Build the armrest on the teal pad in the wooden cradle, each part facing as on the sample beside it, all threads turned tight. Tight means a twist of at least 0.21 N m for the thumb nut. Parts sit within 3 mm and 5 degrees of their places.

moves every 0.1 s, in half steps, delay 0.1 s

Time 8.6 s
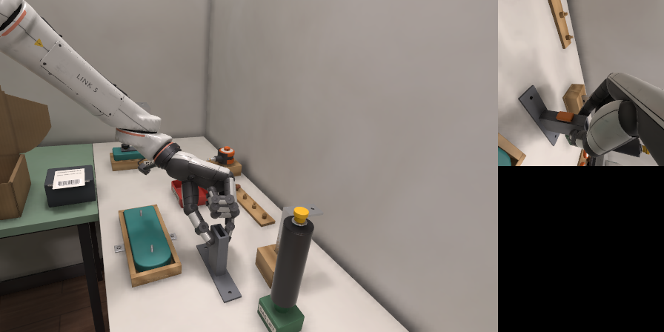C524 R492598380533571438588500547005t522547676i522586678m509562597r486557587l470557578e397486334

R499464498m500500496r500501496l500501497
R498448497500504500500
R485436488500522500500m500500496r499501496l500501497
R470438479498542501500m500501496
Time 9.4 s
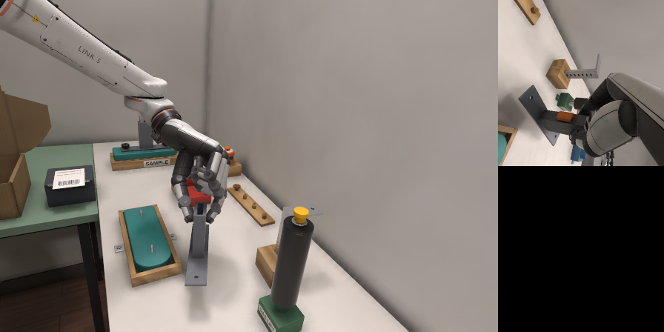C524 R480581372501572430600501502006t522547676i522586678m509563589r486560580l469559573e396486334

R451490465497562502500m500501500r499502499
R449494466497562502500
R450498468497560502500
R450498471497562502500
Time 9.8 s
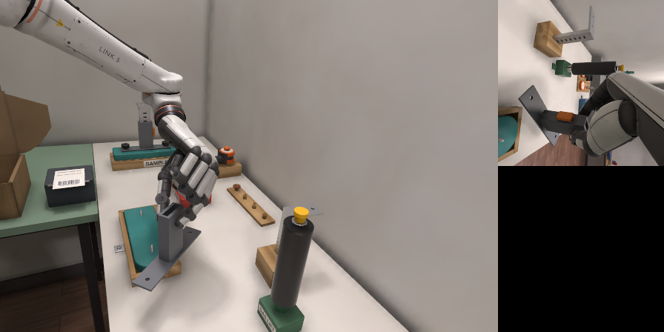C524 R468580365470572437591501458006t522547676i522586678m510564589r485561579l469560573e400488338

R451498472497562502500
R452500474497560502500
R454502477499560503500
R456502484499562503500
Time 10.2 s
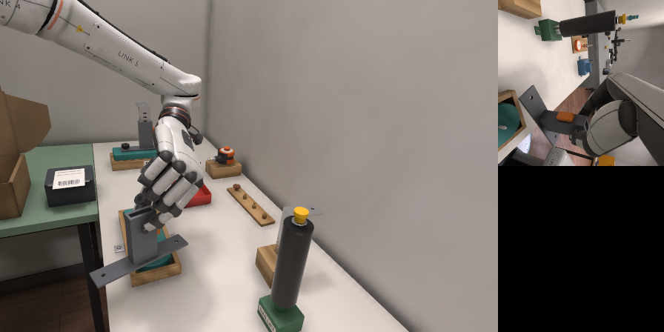C524 R456580361446572456564501423006t522547676i522586678m510564589r485561579l469560573e405490339

R456502488499562503500
R458502491501560502500
R463500498501560502500
R467500505501560502500
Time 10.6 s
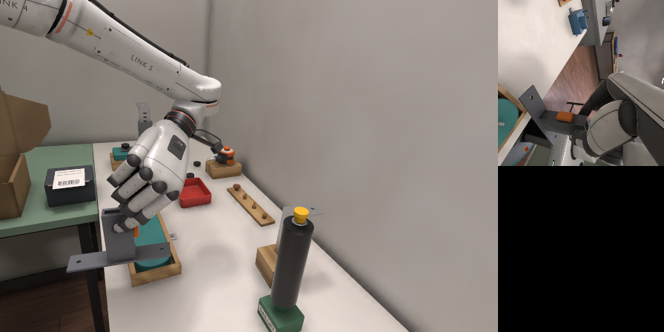C524 R446580362433573485525503403006t522547676i522586678m510564589r485561579l469560573e409491336

R473500510501560502500
R477498515499560503500
R482494524499560503500
R489490531499560503500
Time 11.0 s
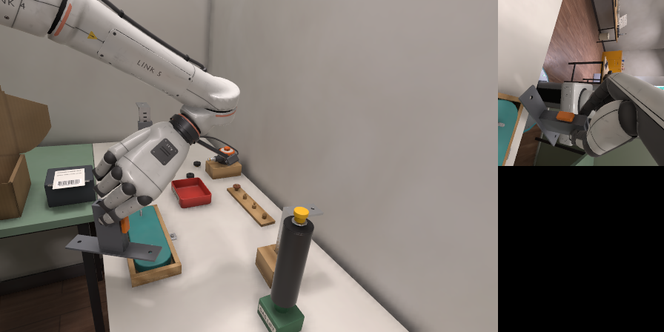C524 R441580368433572516481504402006t522547676i522586678m510564589r485561579l469560573e411490332

R496484538499560503500
R502478544499560503500
R510472551501560504500
R514470555501560504500
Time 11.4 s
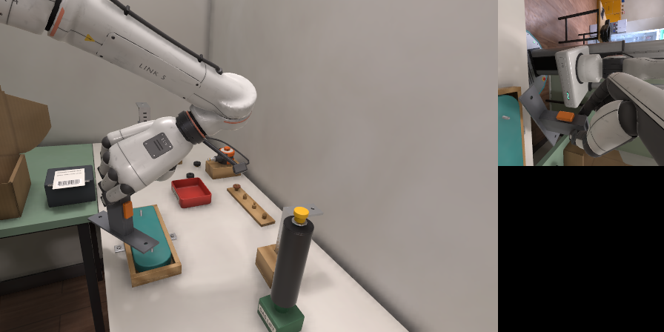C524 R442576379445572543440502420006t522547676i522586678m510564589r485561579l469560573e413490328

R519474559499560503500
R521484561499558503500
R512508544501544502500
R501532521503528501500
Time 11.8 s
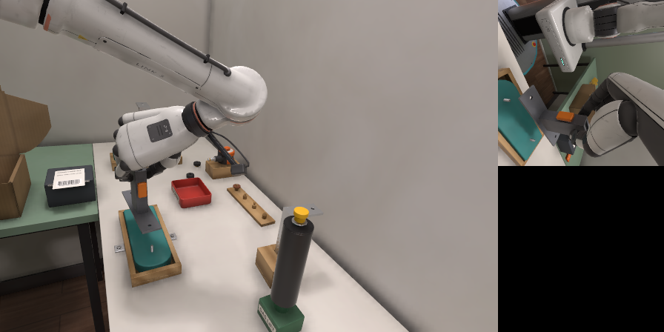C524 R447574392464572560415500448006t522547676i522586678m510564589r485561579l469560573e413489326

R498538504
R499532498502506499500
R501518497
R499506498
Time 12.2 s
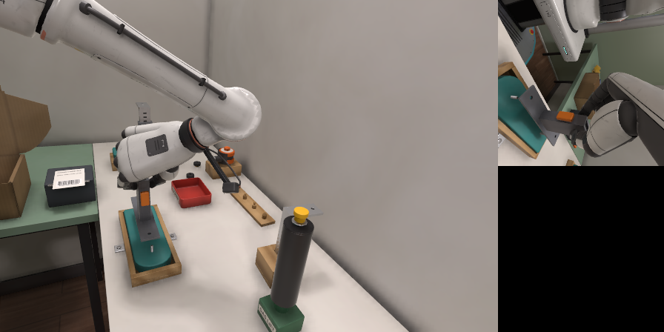C524 R447580394467571563411500454006t522547676i522586678m510564589r485561579l469560573e413489325

R498500497
hold
R499500498
R502512499500498500500
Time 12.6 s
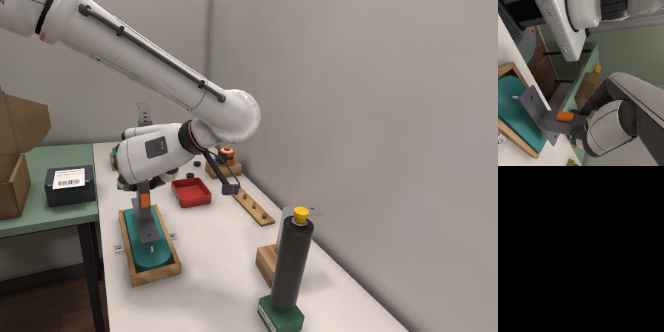C524 R447581393468571563411501454006t522547676i522586678m510564589r485561579l469560573e413489325

R502522499500496500500
R500524500500496500500
R499518498
R499512498
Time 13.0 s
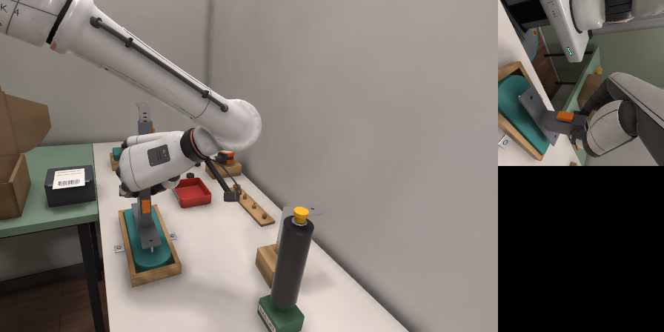C524 R447586394466571562413500452006t522547676i522586678m510564589r485561579l469560573e416491327

R499508498
R499506498
R499506498
R499504498
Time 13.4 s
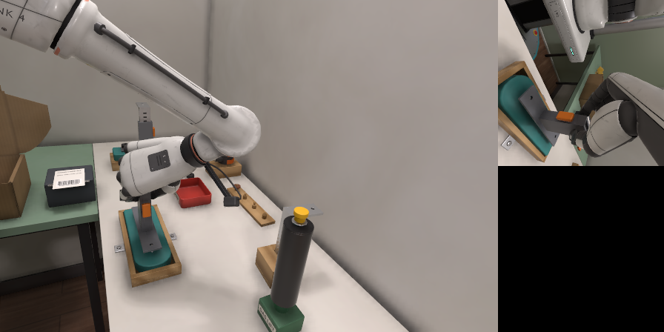C524 R447588394466571562412500452006t522547676i522586678m510564589r485561579l469560573e416491327

hold
hold
hold
R499504498
R499512498
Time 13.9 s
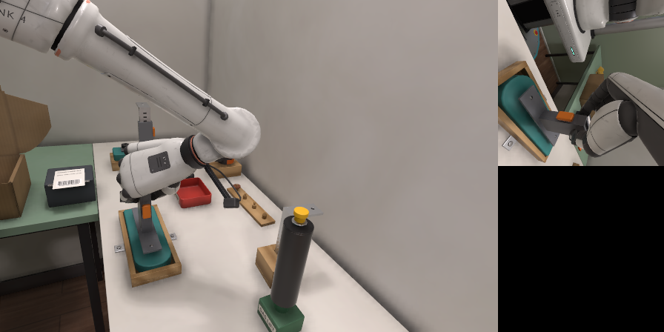C524 R447588394466571562412501452006t522547676i522586678m510564589r485561579l469560573e417491327

R499514498
R499510498
R499506498
hold
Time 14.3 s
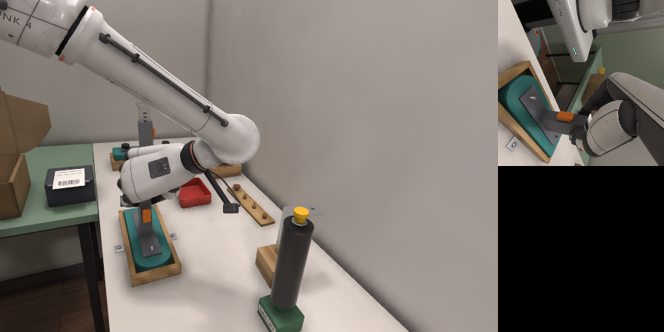C524 R447591394466571562412500452006t522547676i522586678m510564589r485561579l469560573e418492328

hold
R499498498t501515495i503484495
R499496498t501500500i500499500
R498494497t500499500i500501500
R501492494t500499500i500502500
R504488488t500499500i500502500
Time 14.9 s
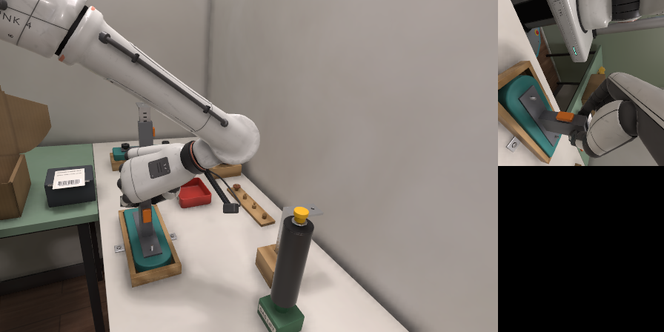C524 R447591393466571562412500452010t522545676i522588678m510564589r485561579l469560573e417492328

R508480483t500498500i500502500
R511470476502496499500t500491500i499508500m500497504r500498505l501498503
R511462476503490498500t499486500i499513500m500499505l500498504
R503458493506474491500t500489500m499498511r500497510l501497508
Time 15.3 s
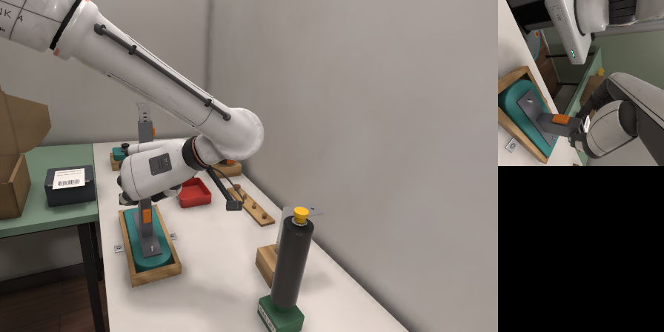C524 R449586390466571562413501450017t522540676i522593678m510562591r485560582l469558574e416491326

R494456513511456483500m499501507r500499506l501499504
R487462528514448481500m499500509r500500505l501500502
R485468536514446481500m500500506r500500503l501500502
R486474540514446481500r500500503
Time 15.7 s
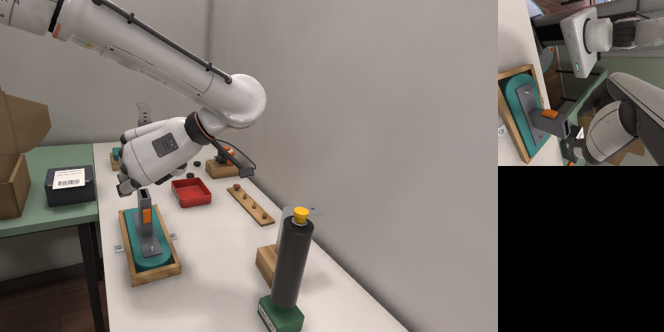C524 R448577392455570555434516427030t521531676i521603678m509562601r486558589l469557579e413490330

R488478544514446481500m500500503r500500503
R489484545513448484500r500499502l500500502
R490486550513448484500r500499502l500500502
R490490554513448484500
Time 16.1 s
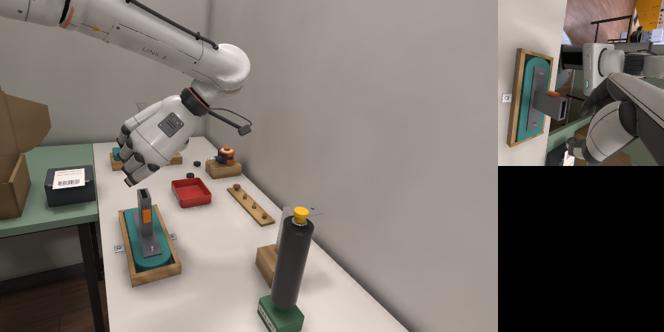C524 R445573401444572542471531409030t521531676i521603678m509561605r486558593l469556582e411492338

R491494556513448484500l501499502
R492498558513448484500
R493500559513448484500
R494502561513448484500
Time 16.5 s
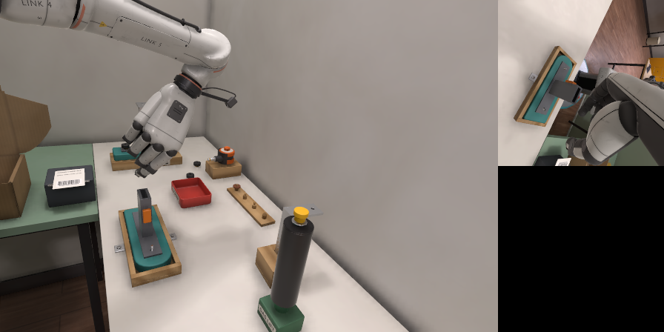C524 R443572413439575525513540409030t521531676i521603678m509561605r486557594l470555585e409496347

R496506563512448485500
R495508565512448485500
R496508567512448485500
R496508567511446483500
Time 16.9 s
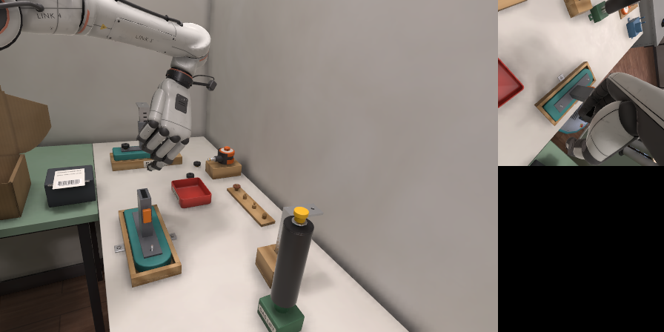C524 R442574426440580505552543426030t521531676i521603678m509561605r486557594l470555585e406501356

R497512569511448483500
R497512572512446485500
R498514573510446486500
R499514572509448485500
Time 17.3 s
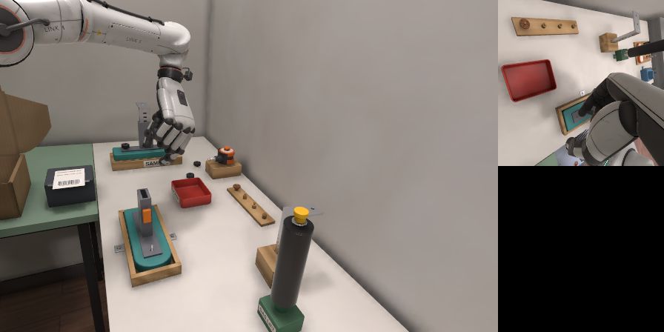C524 R441577441451586487581540457030t522531676i521603678m509561605r486557594l470555585e402508365

R499514572509448485500
R498514573509446485500
R497516576509446485500
R499518575507446486500
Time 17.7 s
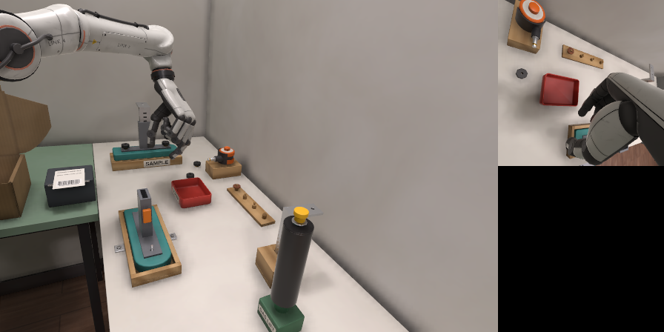C524 R442581456468591473595532495030t522531676i521603678m509561605r486557594l470555585e398514372

R500518577507446486500
R501518578507446486500
R500518577507446486500
R502520575506446484500
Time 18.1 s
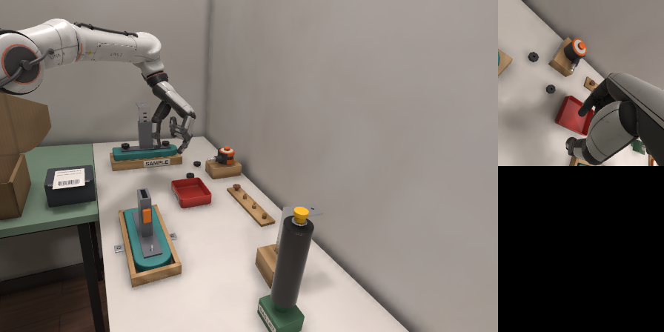C524 R442585473491593466591522535030t522531676i521603678m509561605r486557594l470555585e395521378

R502520575506446484500
R503522574506448484500
R503524574506446484500
R504526572506446484500
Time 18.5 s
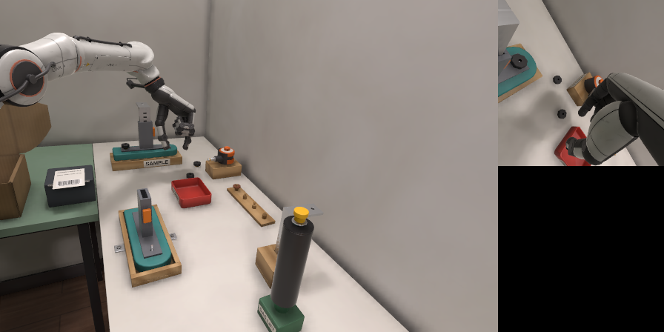C524 R444590489516593467571512569030t522531676i521603678m509561605r486557594l470555585e393527382

R507526572506446484500
R508530571506446484500
R510534570506444484500
R514538565506446484500
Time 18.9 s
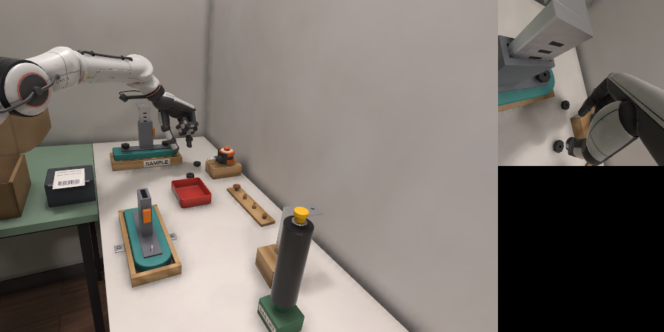C524 R446597506539590479538505592030t522531676i521603678m509561605r486557594l470555585e393533385

R518542557506450484500
R521542536505466490500
R520534513505486497500
R516518502
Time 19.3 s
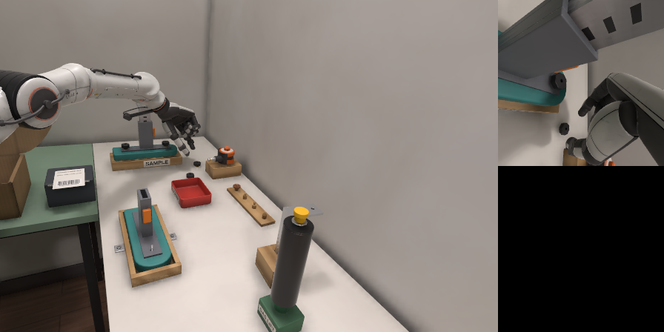C524 R449605517552585493509502600030t522531676i521603678m509561605r486557594l470555585e396538386

hold
hold
R502498496503500501500
hold
